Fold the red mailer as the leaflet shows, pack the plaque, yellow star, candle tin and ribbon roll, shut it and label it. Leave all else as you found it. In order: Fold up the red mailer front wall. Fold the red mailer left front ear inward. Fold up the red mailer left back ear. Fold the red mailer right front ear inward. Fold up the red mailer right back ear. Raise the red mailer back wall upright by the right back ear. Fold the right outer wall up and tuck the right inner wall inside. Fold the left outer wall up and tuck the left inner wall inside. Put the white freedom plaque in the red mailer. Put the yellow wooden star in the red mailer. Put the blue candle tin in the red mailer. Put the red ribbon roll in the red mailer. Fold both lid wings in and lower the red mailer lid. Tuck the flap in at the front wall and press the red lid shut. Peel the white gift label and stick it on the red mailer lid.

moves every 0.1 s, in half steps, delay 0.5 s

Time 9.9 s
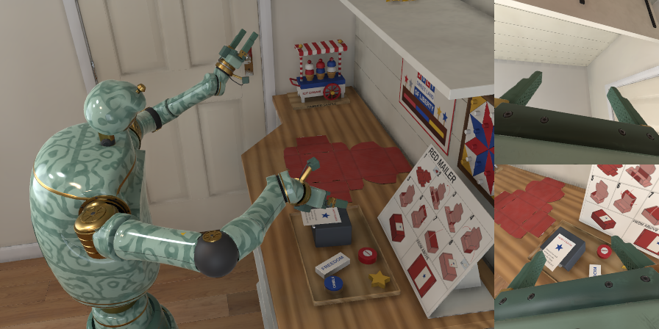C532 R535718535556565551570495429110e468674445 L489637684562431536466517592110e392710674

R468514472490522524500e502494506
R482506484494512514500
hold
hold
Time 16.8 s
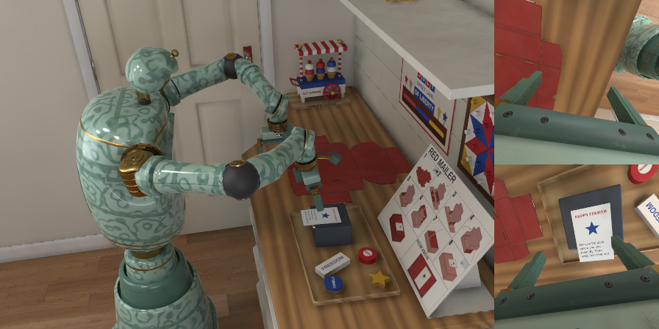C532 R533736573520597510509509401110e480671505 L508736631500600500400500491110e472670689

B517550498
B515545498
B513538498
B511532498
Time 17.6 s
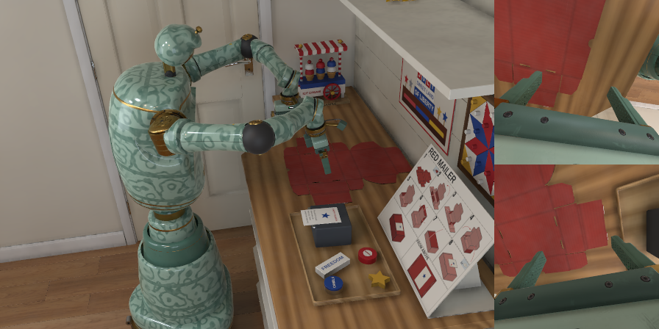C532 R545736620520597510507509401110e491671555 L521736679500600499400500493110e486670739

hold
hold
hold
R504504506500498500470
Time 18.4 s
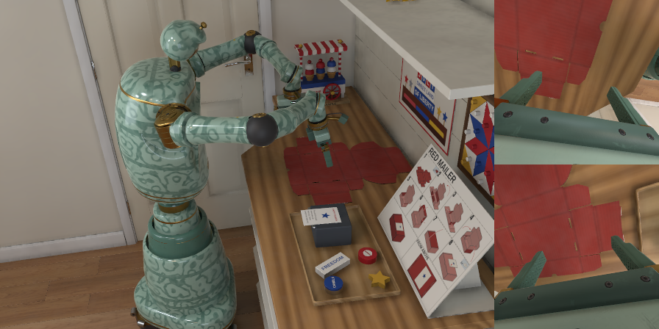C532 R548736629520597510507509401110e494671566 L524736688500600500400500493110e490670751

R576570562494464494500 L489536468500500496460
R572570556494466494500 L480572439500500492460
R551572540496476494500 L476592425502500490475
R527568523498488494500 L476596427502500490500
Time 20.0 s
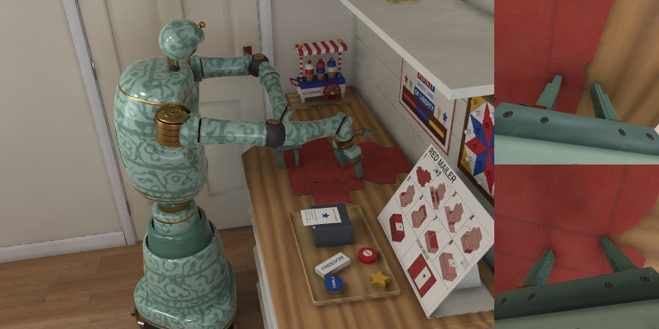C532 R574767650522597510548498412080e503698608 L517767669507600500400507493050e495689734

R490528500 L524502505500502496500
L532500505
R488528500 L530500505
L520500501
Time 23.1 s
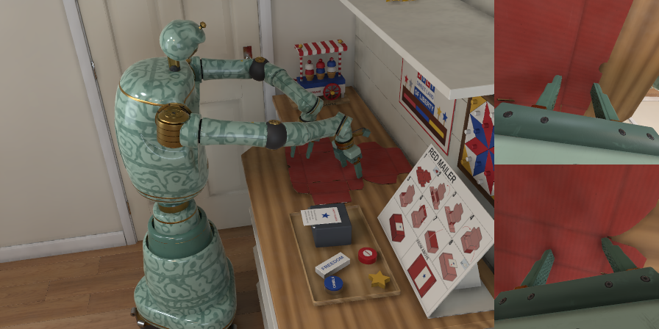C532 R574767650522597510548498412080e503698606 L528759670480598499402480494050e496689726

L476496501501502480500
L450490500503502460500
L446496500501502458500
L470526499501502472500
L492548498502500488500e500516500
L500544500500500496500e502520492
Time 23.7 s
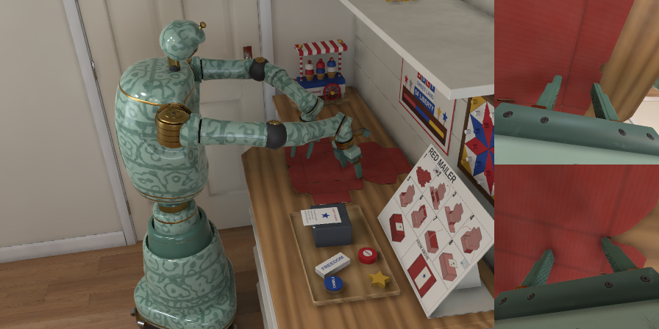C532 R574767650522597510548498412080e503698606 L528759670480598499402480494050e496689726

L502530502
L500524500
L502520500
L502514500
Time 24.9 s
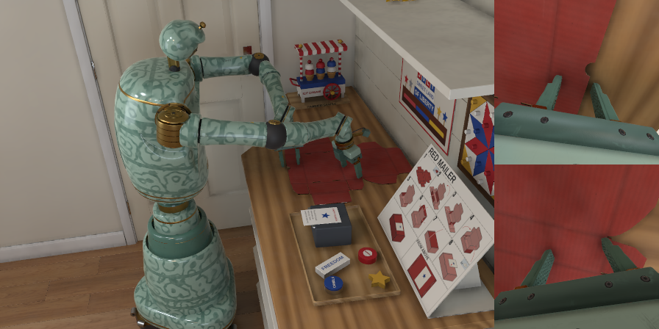C532 R574767650522597510548498412080e503698606 L519767671508600500400508495050e495688735

L518502499
hold
L518502499500498496506
L518500499
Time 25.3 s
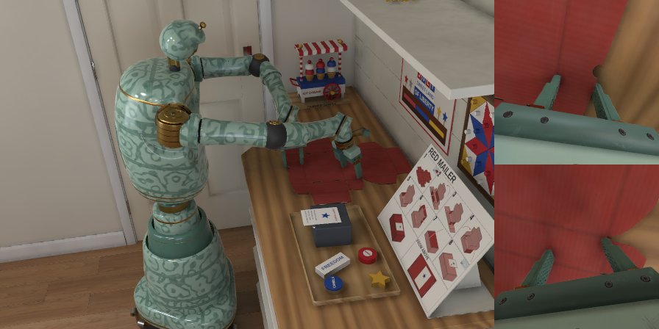C532 R574767650523597510548498412080e503698605 L522767671506600500400506495054e495689734

hold
L518498499
hold
L518496499
L518496497
L518496497
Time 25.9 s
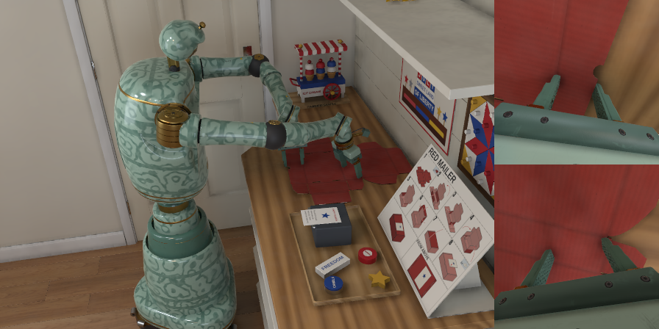C532 R574767650523597511548498412081e503698605 L522767671506600500400506496055e495689734

L518494497
L518494497
L518494497
L518496497500498496500
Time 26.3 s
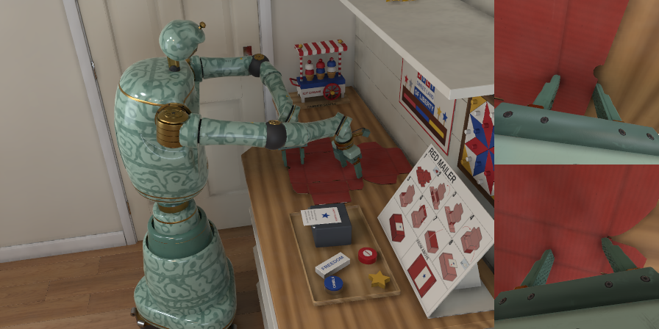C532 R574767650523597511548498412081e503698605 L522767671506600500400506496055e495689734

L518496497
L518494497498498498500
L520494497498498500500
L520494499
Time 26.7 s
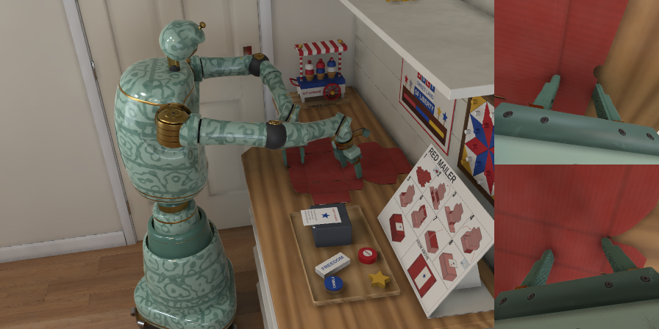C532 R574767650523597511548498412081e503698605 L522766671505600501400506496055e495688734

L520496499500498498500
L520496499500498500500
L520496497500498500500
L520496497500496500500
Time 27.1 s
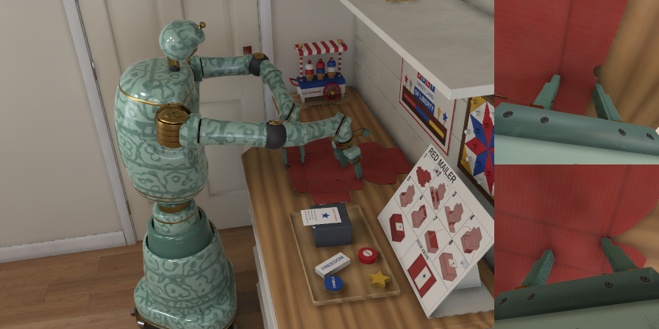C532 R574767650523597511548498412081e503698605 L523765671504600501400504496055e495688734

L520496497498496500500
L520496497498498502500
L520498499498498502500
L520498499500498500500
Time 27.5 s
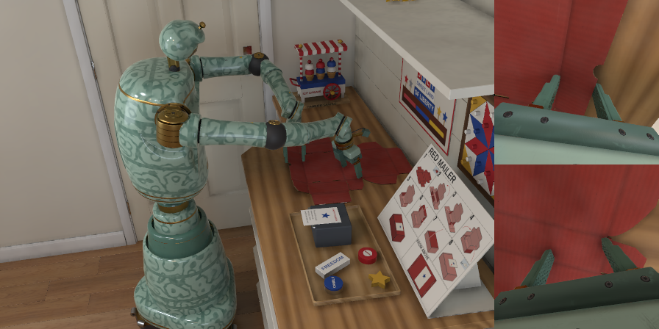C532 R574767650523597511548498412081e503698605 L523763671501600500400501497055e495687734

L520498499500498502500
L524496499500498508500
L526494499498496514500
L528494499499496516500
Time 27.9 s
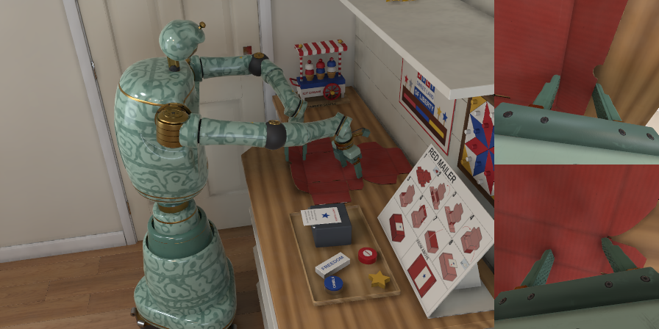C532 R574767650523597511548498412081e503698605 L524762671496600500400496496055e495687733

L526498499498498514500
L520502499
hold
L512508500
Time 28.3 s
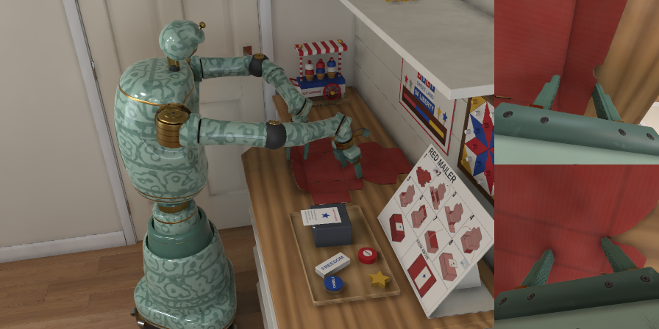C532 R574767650523597511548498412081e503698605 L525760671490599500401490497055e496688731

hold
L512506500
L508498500502498494500
R488526500 L502488502502500486500
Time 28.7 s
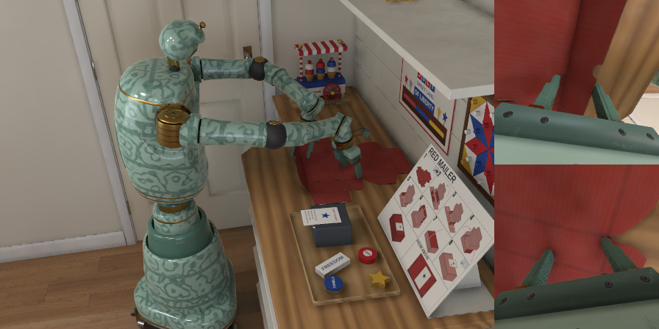C532 R574767650523597511548498412081e503698605 L528758671478597499403478496054e496689726

L482486507503500468500
L462486511502500452500
L454498513502500444500
L460512509502500444500
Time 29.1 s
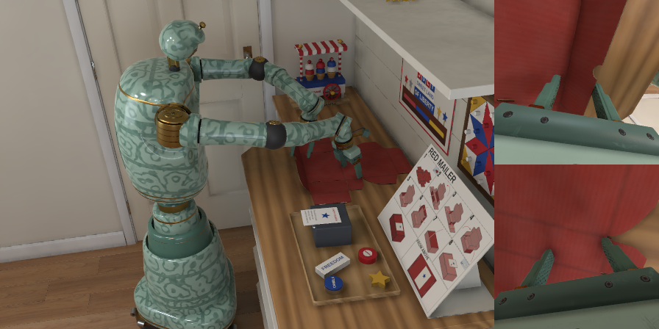C532 R574767650523597511548498412081e503698605 L528758671478598499403478496054e496689726

L472532503502502444500
L486546500502502446500
L508536498501500464500
L532514499500500486500
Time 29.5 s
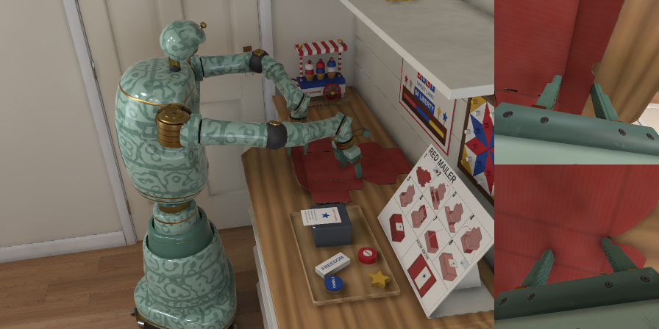C532 R574767650523597510548498412081e503698605 L524756672500600501400500496050e495683735

L540498501500500494500
L538492501500500492486
L532498501500500492500
L528506501500500492492
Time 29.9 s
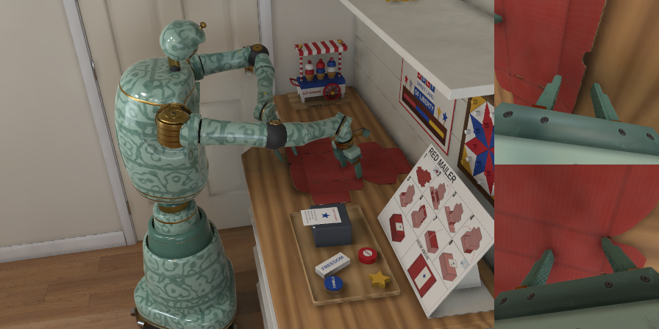C532 R574767650522597510548498412081e503698605 L518762674541591502409541496050e495681738

L524510501502500494500
L516506499502500496466
L510504500
hold
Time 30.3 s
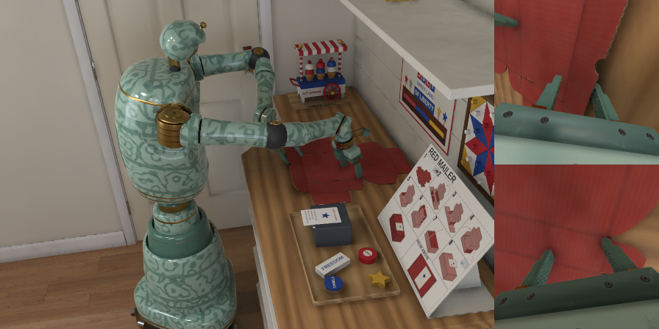C532 R574767650522597510548498412081e503698605 L524763674549587502413549496041e495683737

hold
hold
hold
L506466500498500500500
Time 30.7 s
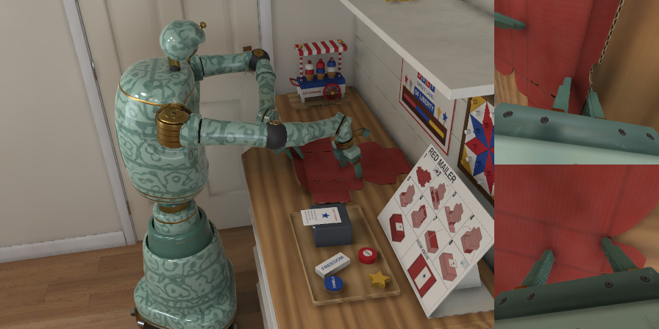C532 R574767650522597510548498412081e503698605 L529763674553585502415553497007e495684737

L512430502500500496500
L524416501500500494500
L532422501500500494500
L542426501498500494500
L540440501
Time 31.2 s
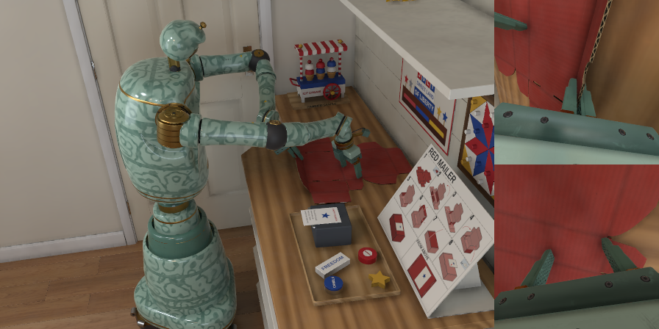C532 R574767650522597510548498412081e503698605 L529764674554584502416554497003e495685736

L508490500499498516500
L472544499497498538500
L464572499498500548500
R492520500500500506500 L474578499498500548500
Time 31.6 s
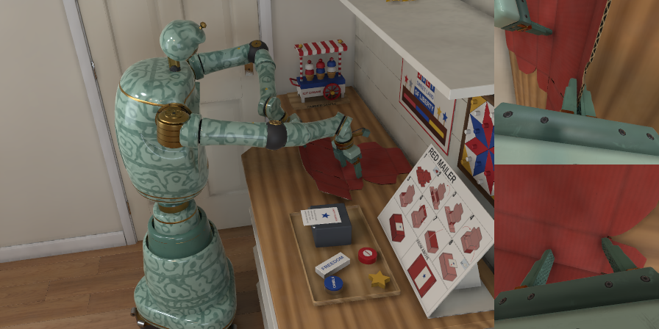C532 R574767650522597510548498412081e503697605 L533748674556583502417556497003e494675738

R492494502498502510500 L488574500498498548500
R488462502496504514500 L498566500498498548500
R472442495e507454470 L500544498497498542500
R452448486 L498520500497500530500
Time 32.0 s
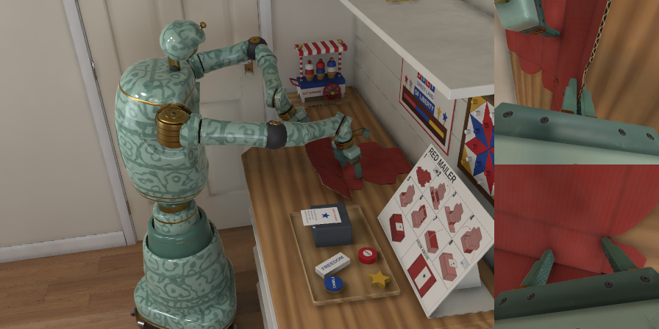C532 R574767650522597510548499412080e503698605 L535746674546589502411546497003e494673739

R460472485 L498508500499500516500
R482492495 L496504502
L483498517498498502500
R492500506500500502500 L467496535498496502500
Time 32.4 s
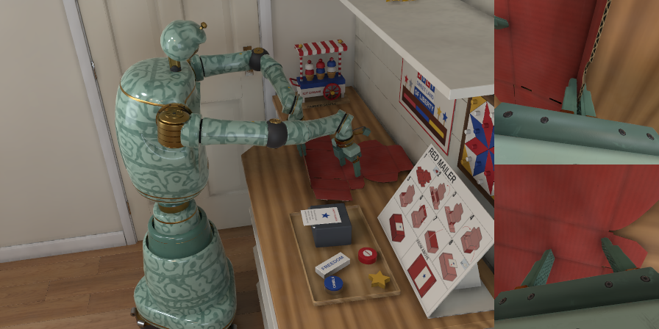C532 R573764650517598508547499412080e503696607 L531761674511599501401511496003e495684735

R461506523500498502500 L459500543500494502500
R431518540500496500500 L461506539500494502500e491488544
R427530542500496500500 L475506523
R441536534500496502500 L490502508
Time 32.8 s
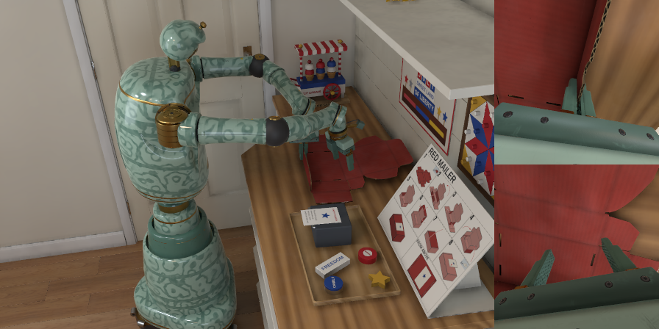C532 R566758648516598508546500411080e504689596 L531763674497600500400497496003e495688732

R467534519
R488528506
R498522500
R496520498
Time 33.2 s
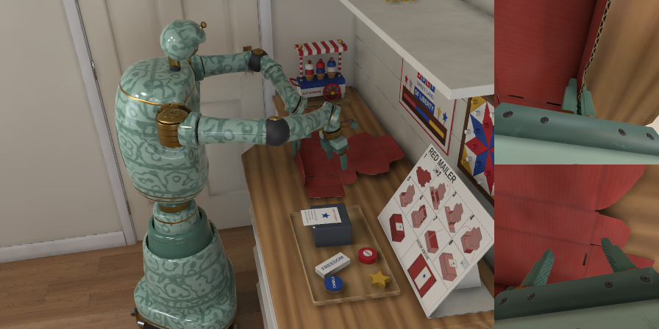C532 R559760653516598508547500412080e504689595 L524763682498600500400498493003e494685742

R494520498
R492526498 L500498500496500500537
L508486504476498499500
L518474505454498495500
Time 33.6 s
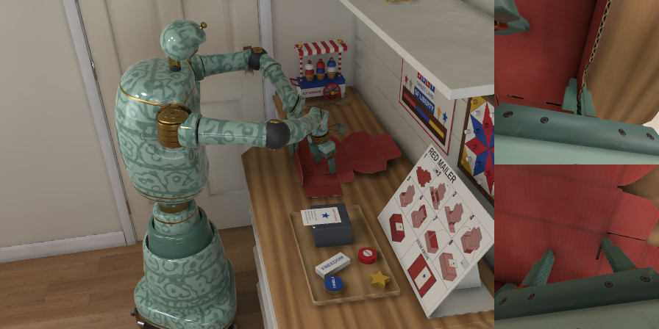C532 R551766657515599508549500413080e504691595 L523763683497600500400497493003e493685743

L526470509444500494500
R494524500502500504500 L530470509448500492500
L540478509466498493500
L548490506484498497500
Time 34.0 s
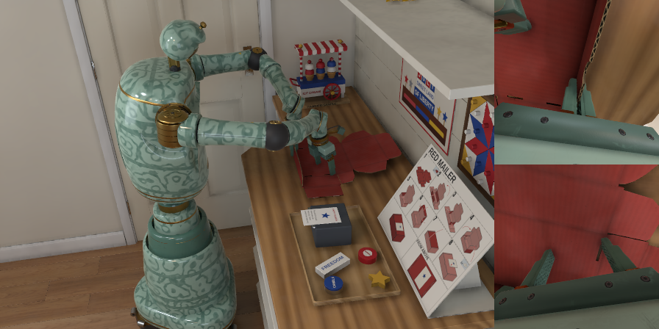C532 R551768657516598508549499413080e503692595 L523763683498600499400498493014e493685744

L550506502494500498500
L544514501
L528512501
L508502502500498498509
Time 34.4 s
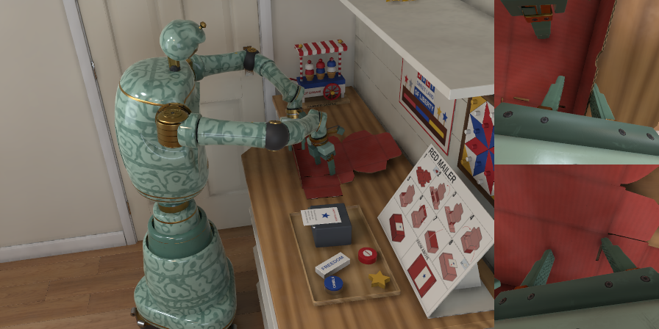C532 R551768657517598508549498413080e504692595 L527758684502594465400499493041e486692761

L474478505502498498500
L442458510506500500518
L424448510508500500500e479452543
L418450515506500500510e475450543
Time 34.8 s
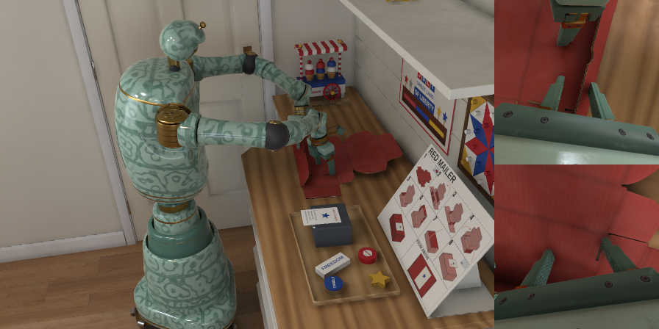C532 R551768657517598508548498412080e504692595 L535758685502591458400499493042e486696760

L409468537504500502500
L398488559
L394502571
L400514569
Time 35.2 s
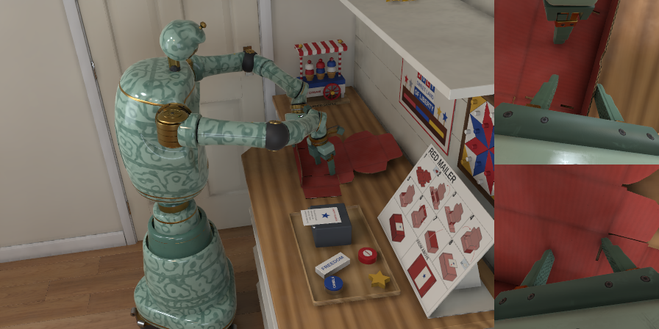C532 R551768657517598508548498412080e504692595 L530755686503591460400500492060e484693764

L432552554500502502500
L475582539
L533564525
L577526516
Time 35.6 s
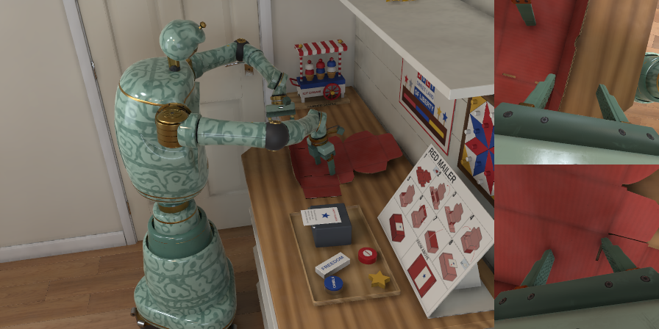C532 R551768657517598508548498412080e504692595 L511748694504593462400501492070e475685777

L596504499
L593500481502500500495
L572504448e564498442
L549506414500502500460
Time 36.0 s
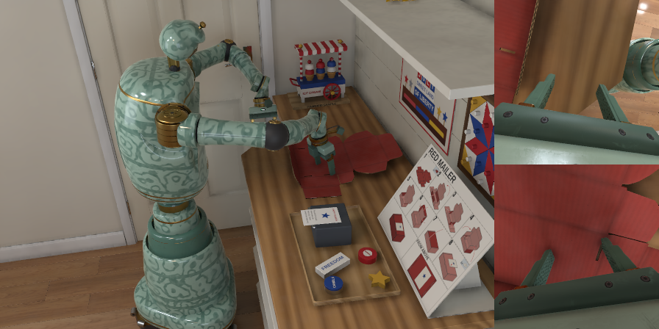C532 R551768657517598508548498413080e504692595 L496757705503592462400500492070e461691788

L533506409498502500460
L520500429498502500464
R494524498 L511500462
L507500484
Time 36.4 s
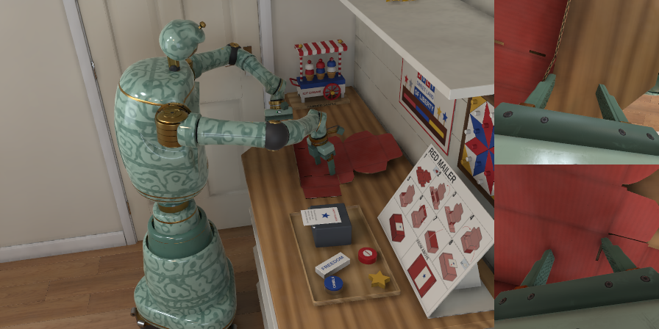C532 R551768657517598507548498413080e503692595 L514760707503593463400500492064e469692782

hold
L502496498500500502532
L507468516
L515438538498496502500
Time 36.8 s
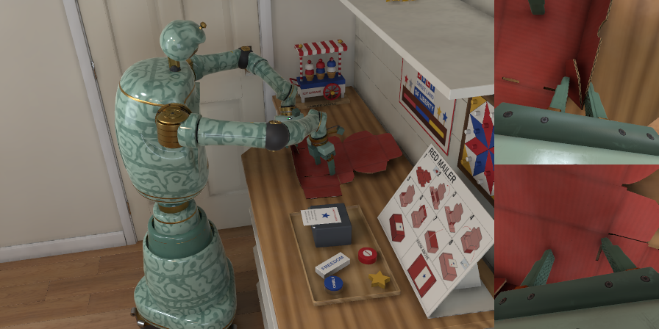C532 R551768657517598508549498413080e504692595 L522761691503593463400500492024e480693769

L534430553496478506500
L554438558494454514495
L568464552493430522500
L571492544491416526500e504482496
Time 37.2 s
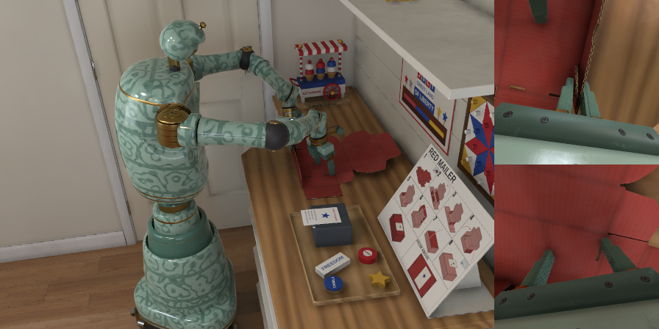C532 R550768657517598508550498413080e504692595 L523760690503593463400500492028e482693768

L575506542489410526500e508488490
L575506542489410526500e512494486
L573508542491410526500e513494482
L573512544491410526500e519494475
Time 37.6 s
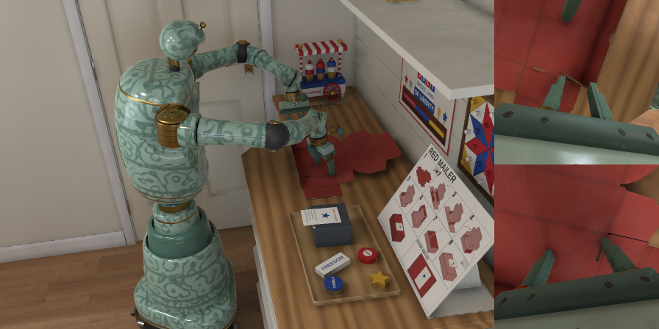C532 R550768657517598508549498413080e504692595 L529747700505592461403495475036e478686773

L575524540491416524500
L575540536493428520500
L557552522496456512500
L534550509
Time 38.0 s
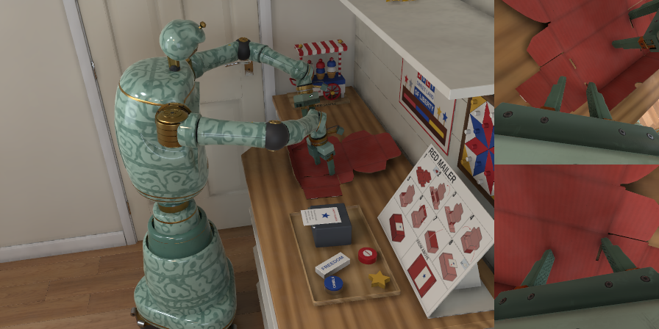C532 R550768657517598508549498413080e503692595 L545746709512591460440474424036e480683771

L516532501
hold
hold
hold
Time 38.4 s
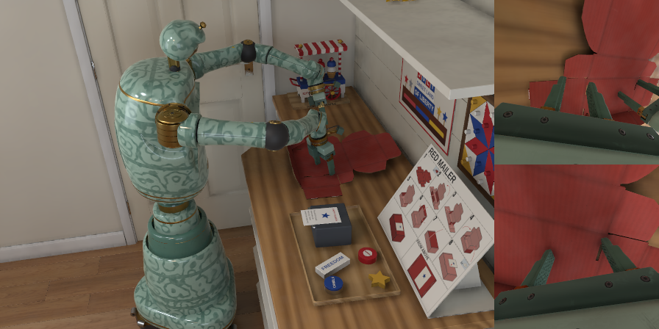C532 R550768657517598507549498413080e504692595 L560751717519591463500463407036e485685764

R494524500 L508514496496500498500
R490524500 L512528492490500498500
L512534490486500496500
L510530488486500496500
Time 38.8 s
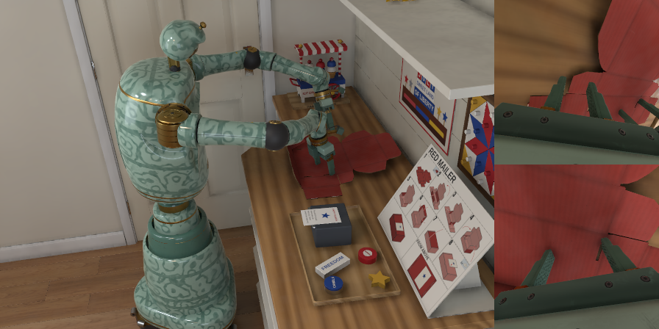C532 R550768657517598507549498413080e504692595 L565758719520591464507462408036e487690759

L506518486
L503508482
R490524502 L503504480
L501502480498500500500
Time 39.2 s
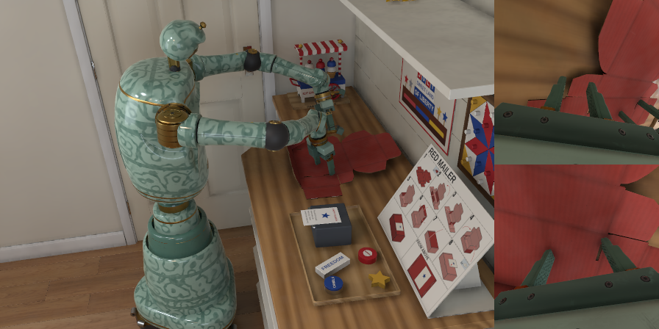C532 R550768657517598508549498413080e504692595 L566761718521590461506459409036e487693758

L500498486492500498500
L498488488486500498500
L491466474476500499500
L487450456472500499500e487492528
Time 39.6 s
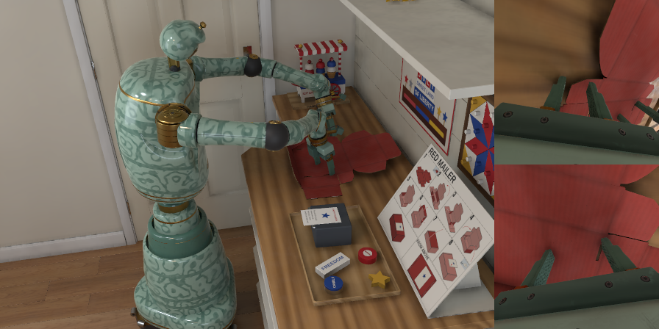C532 R550768657518598508549498413080e504692595 L567764716522587456506454412036e488697756

L488452432476500499500e494488512
L493464420484500499500e504488494
L501488416
R492524500 L509518422
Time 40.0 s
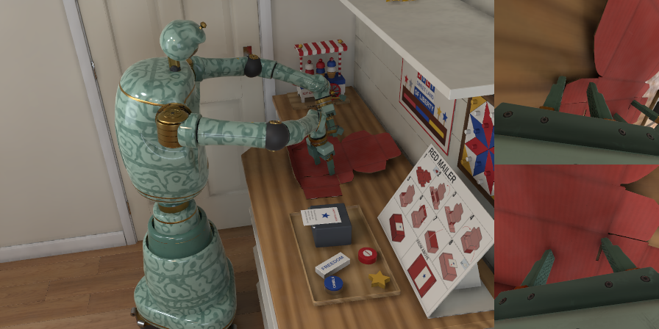C532 R550768657517598508549498413080e504692595 L567763713523585452506450414038e487697757

L514540442
L507544464500500500514
L474522497508498498500
R492516500 L439496524520496497500e482442567
